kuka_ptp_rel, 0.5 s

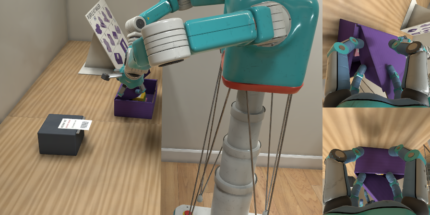R joints 64 49 -79 90 -74 53 76, 452 -130 860, -11 51 -85, -81 45 37, 62, tips 0 -37 123, 38 0 123, 0 38 123, -40 0 124. L joints 74 61 -95 116 -113 16 63, 436 98 922, 26 -69 -67, 87 -13 47, 63, tips 0 38 123, 38 0 124, 0 -39 124, -39 0 123. Torso joints 478. Base. Camera 210 1267 1433, 8 -89 -45, -99 -12 6

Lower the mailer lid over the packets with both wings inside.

R: GRIP(58.0)
R: SET_ring({ring_x 2.9, ring_y 0.0, ring_z -2.3})
L: PTP_REL {A1 -4.10, A2 -0.12, A3 3.39, A4 1.33, A5 -9.88, A6 2.14, A7 2.96}
L: GRIP(60.2)
L: SET_middle({middle_x 0.0, middle_y 1.7, middle_z -1.0})
L: SET_ring({ring_x 2.7, ring_y 0.0, ring_z -0.8})
